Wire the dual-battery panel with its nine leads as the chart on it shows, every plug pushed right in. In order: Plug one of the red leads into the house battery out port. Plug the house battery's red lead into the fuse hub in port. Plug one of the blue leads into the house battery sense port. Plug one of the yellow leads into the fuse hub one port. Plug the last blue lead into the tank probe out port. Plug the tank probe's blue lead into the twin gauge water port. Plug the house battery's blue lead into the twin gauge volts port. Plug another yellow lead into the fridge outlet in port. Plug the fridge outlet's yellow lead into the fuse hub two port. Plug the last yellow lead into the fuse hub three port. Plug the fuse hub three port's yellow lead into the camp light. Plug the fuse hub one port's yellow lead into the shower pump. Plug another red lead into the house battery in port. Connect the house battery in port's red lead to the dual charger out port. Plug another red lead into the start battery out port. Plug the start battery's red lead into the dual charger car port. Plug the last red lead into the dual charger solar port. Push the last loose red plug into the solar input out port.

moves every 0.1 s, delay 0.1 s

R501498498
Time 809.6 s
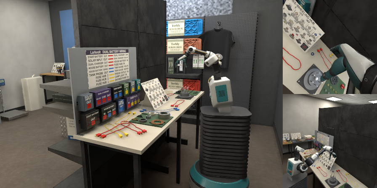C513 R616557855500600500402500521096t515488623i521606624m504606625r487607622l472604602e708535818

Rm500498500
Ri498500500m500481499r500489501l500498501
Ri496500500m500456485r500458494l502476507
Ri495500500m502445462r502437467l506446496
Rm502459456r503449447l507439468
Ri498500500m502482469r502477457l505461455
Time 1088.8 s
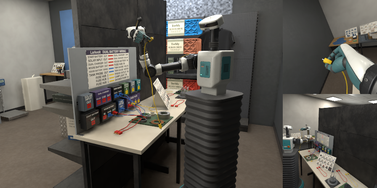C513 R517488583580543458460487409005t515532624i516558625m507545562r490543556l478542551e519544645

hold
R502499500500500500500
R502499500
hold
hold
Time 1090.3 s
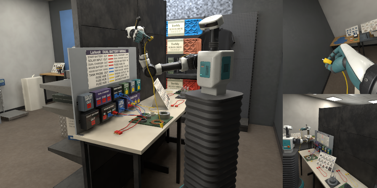C513 R517488583582541459460488409005t515532624i516558625m507545562r490543556l478542551e519544644

hold
hold
hold
hold
hold
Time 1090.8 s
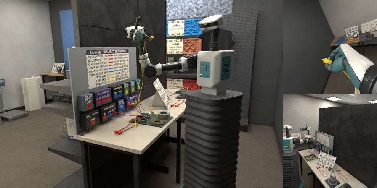C513 R517488583582541459460488409005t515532624i516558625m507545562r490543556l478542551e519544644

hold
hold
hold
hold
hold
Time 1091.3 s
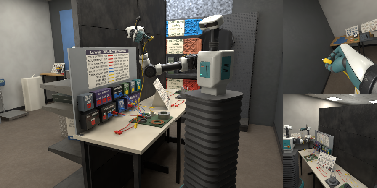C513 R517488583582541459460488409005t515532624i516558625m507545562r490543556l478542551e519544644

hold
hold
hold
hold
hold
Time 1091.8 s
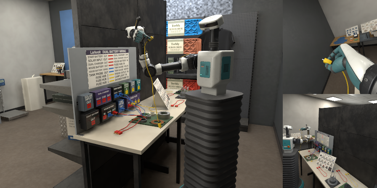C513 R517488583582541459460488409005t515532624i516558625m507545562r490543556l478542551e519544644

hold
hold
hold
hold
hold
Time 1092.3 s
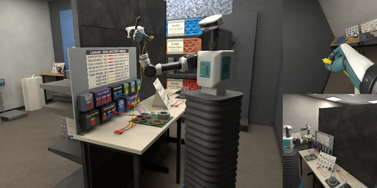C513 R517488583582541459460488409005t515532624i516558625m507545562r490543556l478542551e519544644

hold
hold
hold
hold
hold
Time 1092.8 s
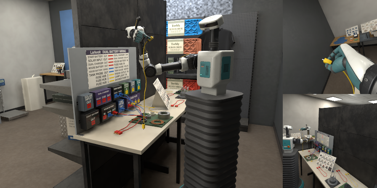C513 R517488583582541459460488409005t515532624i516558625m507545562r490543556l478542551e519544644

hold
hold
hold
hold
hold
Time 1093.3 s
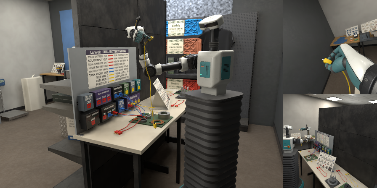C513 R517488583582541459460488409005t515532624i516558625m507545562r490543556l478542551e519544644

hold
hold
hold
Rt500511497
hold
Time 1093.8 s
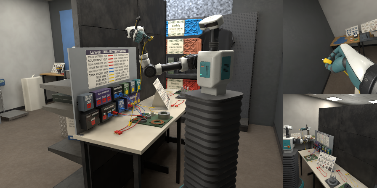C513 R517488583582541459460488409005t515532624i516558625m507545562r490543556l478542551e519544644

hold
hold
hold
hold
hold
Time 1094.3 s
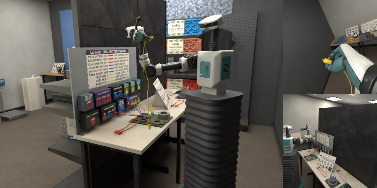C513 R517488583582541459460488409005t513532624i516558625m507545562r490543556l478542551e519544644

hold
Rt503511497
hold
hold
hold
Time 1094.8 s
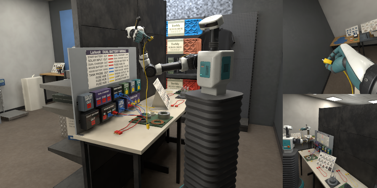C513 R517488583582541459460488409005t514532624i516558625m507545562r490543556l478542551e519544644

hold
hold
hold
hold
R500498497499501501500
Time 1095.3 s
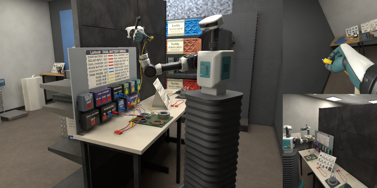C513 R517488583582541459460488409005t514532624i516558625m507545562r490543556l478542551e519544644

R497497494497501503500
R494496490495502505500
R492495487493502506500
R490494483491503507500
R488494481491503508500
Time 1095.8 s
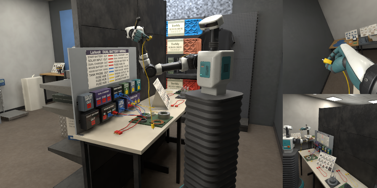C513 R514487579578542455459481411005t514532624i516558625m507545562r490543556l478542551e519544642

R488494482491504507500
R489495484492504506500
R492496487494503505500
R494496490496502504500
R498497494497502503500
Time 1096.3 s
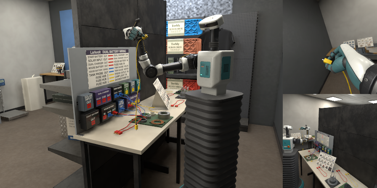C513 R508485571571543445457464417005t514532624i516558625m507545562r490543556l478542551e520544636

hold
hold
hold
R502498500
hold
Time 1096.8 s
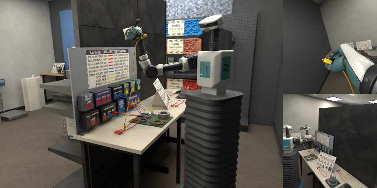C513 R507485569569543442457461419005t514532624i516558625m507545562r490543556l478542551e520544635

hold
R503498500
hold
hold
hold
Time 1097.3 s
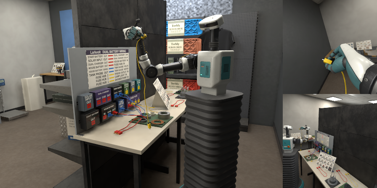C513 R507485570569543442457461419005t514532624i516558625m507545562r490543556l478542551e520544635

hold
hold
hold
hold
B497500500
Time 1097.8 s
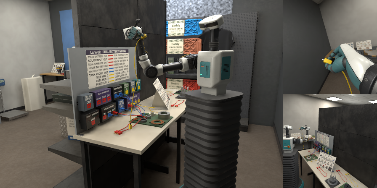C513 R507485570569543442457461419005t515532624i516558625m507545562r490543556l478542551e520544635

B486500500
B471500499
B457501499
B450501498
B451501498
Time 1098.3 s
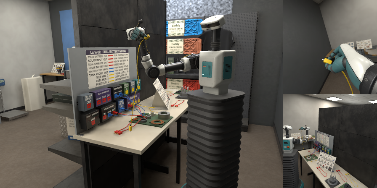C513 R514485575569543442457461419005t515532624i516558625m507545562r490543556l478542551e529544642

B460500499
B475500500
hold
hold
hold
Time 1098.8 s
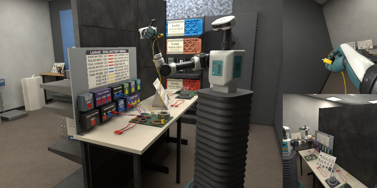C513 R532484587569544442456460419005t515532624i516558625m507545562r490543556l478542551e544544650

hold
hold
hold
hold
hold
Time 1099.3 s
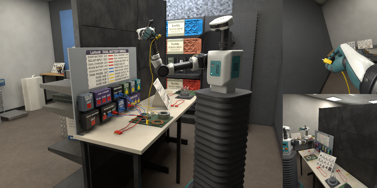C513 R530484585569544442456461419005t515532624i516558625m507545562r490543556l478542551e543544651

hold
hold
hold
hold
hold
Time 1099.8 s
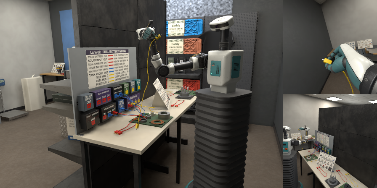C513 R529485585569543442456461419005t515532624i516558625m507545562r490543556l478542551e544544650

hold
hold
hold
hold
hold
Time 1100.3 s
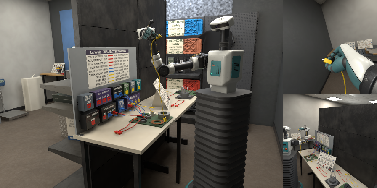C513 R530485585569543442456461419005t515532624i516558625m507545562r490543556l478542551e544544650

hold
hold
hold
hold
hold
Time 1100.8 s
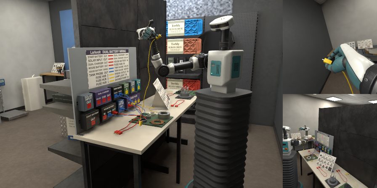C513 R530485585569543442456461419005t515532624i516558625m507545562r490543556l478542551e544544650

hold
hold
hold
R498499498498501501500
R494501497497502502500
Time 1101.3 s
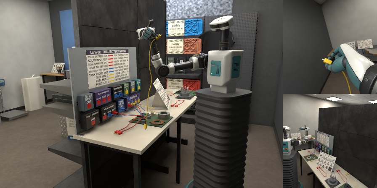C513 R530485585569543442456461419005t515532624i516558625m507545562r490543556l478542551e544544650

R488503497495502503500
R486504497494503504500
R485506500494503504500
R487507503496503503500
R489508508497502502500
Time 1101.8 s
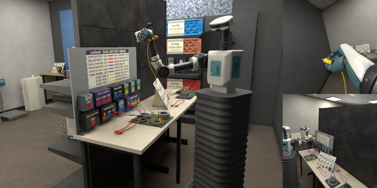C513 R523487584564542436455452424005t515532624i516558625m507545562r490543556l478542551e544546652

R491510511499501502500
R493513516501500502500
R495515521503499502500t503511497
R497517527505499501500
R498519531507498502500
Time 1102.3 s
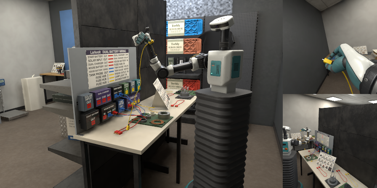C513 R518493590562543435456450425005t515532624i516558625m507545562r490543556l478542551e544549659

R499521536508498502500
R500523540509498502500t502513496i502488496
R501525545511498502500t501512497i501490497
R502526549512498501500t501513496i501488496
R502527552512498500500t501515495i502485494
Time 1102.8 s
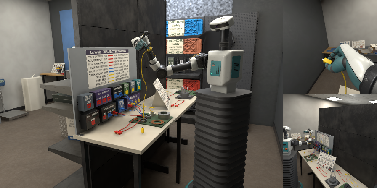C513 R516505609562553443459460418005t516532624i516558625m507545562r490543556l478542551e545550676

R502528552513499500500t502517494i503482493
R503527552513500499500t502520493i504480491
R503528551514501498500t502522492i504478490
R502529551514503497500t503525490i504475488
R502531550515504496500
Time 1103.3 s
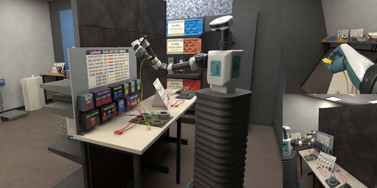C513 R516520635563563455459478411004t515533624i519558625m507545562r490543556l478542551e551548699

R501533548516505495500t506524491
R500536546517506493500
R497540541518508491500
R493544536518510490500
R486544523517514489500
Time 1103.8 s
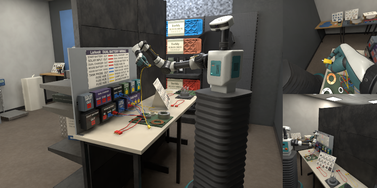C513 R515538659566567467450507414003t513533624i517557625m507545562r490543556l478542551e561544716

R480541512515519490500
R475534504514522492500
R473526502513524494500t507525490
R473519503512524496500
R473515506512525497500
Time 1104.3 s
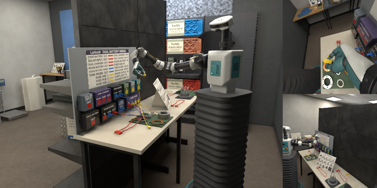C513 R505557666566565462430536438003t514533624i517557625m507545562r490543556l478542551e562548716

R475511509511525498500
R477508511510525498500
R479507514510526499500
R481506516510526498500
R483505518510526498500
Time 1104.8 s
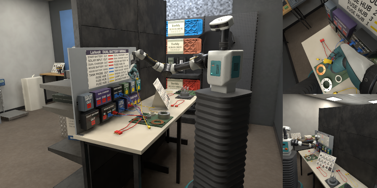C513 R491563670551570450414547479003t514533624i517558625m507545562r490543556l478542551e561551714

R485504518509526498500t507522492i503478490
R487504519509526498500t507524490i503476488
R489504520508526497500t506521492i503479491
R492506521507526496500t503514496i502487495
R494507521506527496500t502510497i500489496
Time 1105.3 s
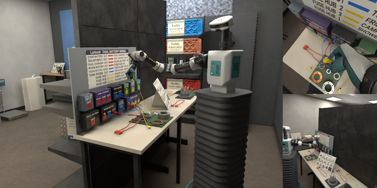C513 R483567680530577443417551525004t517533624i518558625m507545562r490543556l478542551e562552715

R497509520506526495500
R498510518505526495500
R499513515503526494500t501511497i501489496
R498516512502527495500
R498519509502527495500
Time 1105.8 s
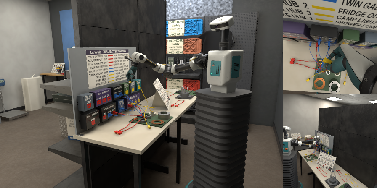C513 R479572689510580441442553562005t518532624i517558625m507545562r490543556l478542551e563553716

R498520508502527496500
R497520508503527498500
R496520509504527500500
R495518511506526502500
R494517514508526504500t500511497
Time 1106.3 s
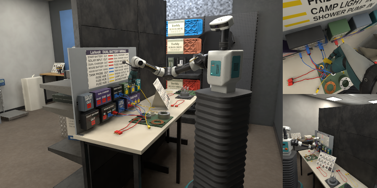C513 R476583694487582444478552582005t517532624i516558625m507545562r490543556l478542551e564560712

R495517517511525505500t500513496i502488495
R496518519513524506500t500515495i502486494
R499518521516521506500t501518494i503483493
R502518523518520506500t502520493i504481492
R506516525521517505500t502523492i504478490
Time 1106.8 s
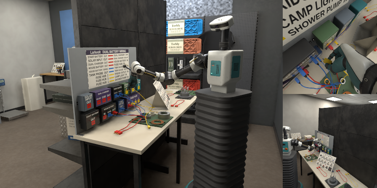C513 R472592704462588470511536593004t516532624i516558624m507545562r490543556l478542551e564569705

R508515525523515504500t502525490i503476488
R510512521523511502500t504524491i501476488
R511509517520508500500t506524491
R508504510513505500500
Rt506522492i504480491
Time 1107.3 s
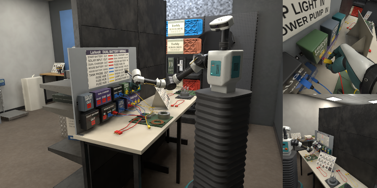C513 R475600717455588511531504595004t514533624i516557624m507545562r490543556l478542551e566579697

Rt504514496i502487495
Rt503510497i502490497
hold
Rt501511497
hold
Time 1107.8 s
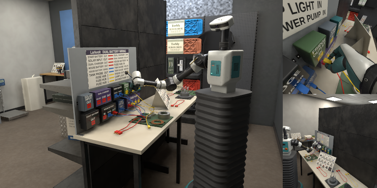C513 R475600718455588517533499594005t517532624i516558625m507545562r490543556l478542551e566580696

hold
R503499502503501500500
R505501504506502499500
R505501504506502499500
R503499501
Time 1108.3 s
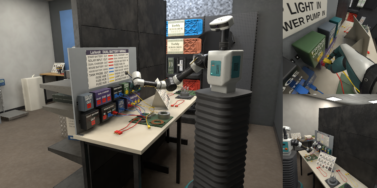C513 R476601719455587520534496594005t516532624i516558625m507545562r490543556l478542551e567581695

hold
hold
hold
Rt499510497i501488496
hold
hold
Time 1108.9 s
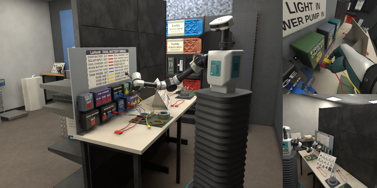C513 R477601720456587523535493594005t516532624i516558625m507545562r490543556l478542551e567581694

R500498501499500499500
R498498502498501497500
R496497503498501496500
R496498503498501496500
R497498502499501497500
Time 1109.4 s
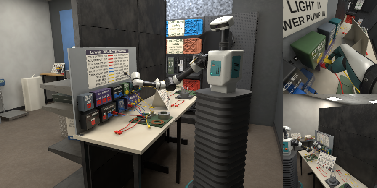C513 R475601721459589521535494593005t515532624i516558625m507545562r490543556l478542551e565580693

R498497502
R499497501
R499498501
hold
R499498501
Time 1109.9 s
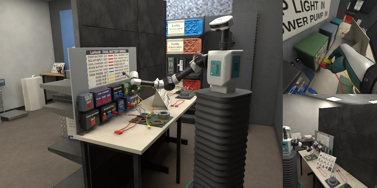C513 R474601722462590521536494593005t515532624i516558625m507545562r490543556l478542551e562578690

R499497501
R499498501
R500498500
Rt502513496i503486494
Rt502516495i503483493
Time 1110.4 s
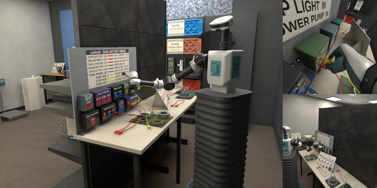C513 R473601722462590521536494593005t514532624i516558625m507545562r490543556l478542551e561577690

Rt503519494i504481492
Rt503521492i504479490
R499498499500501500500t504528489i504473486
R496498497499502500500i504472485
R496498497499503500500t504525490i505475487
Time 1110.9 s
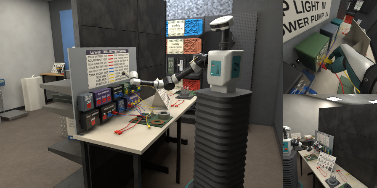C513 R473601722462590521537494593004t514532624i516557624m507545562r490543556l478542551e561577689

R496499497t505528488i506472485
R497500499
R496498501i506472486
R495496501
R495495500
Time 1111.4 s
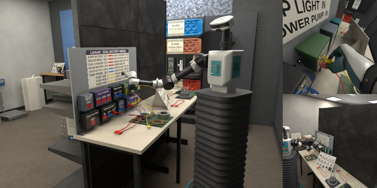C513 R472601722463590522539494592003t514533624i516558625m507545562r490543556l478542551e559575687

R494497498
R494499498
R493500499
R493501500
R493501501
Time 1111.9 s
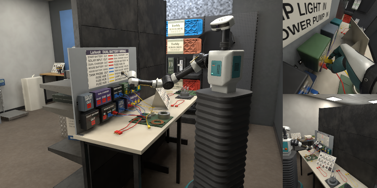C513 R472600722464591522540494592003t513534624i516559625m507545562r490543556l478542551e558574685

R494500500t507526489i506471485
R495498500
hold
hold
R499498499t503515495i503483493
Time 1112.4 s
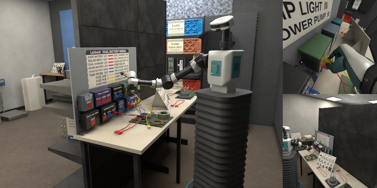C513 R471601723464591522539494592003t514534624i516558625m507545562r490543556l478542551e557574685

R502498499t500501500i500498500
R503498499t500498500i500502500
R503498499500500500500t500497500i500504500
Rt500493500i499507500m500500502r500499502l500499501
Rt501493500i500508500m500500504r500498504l501498503
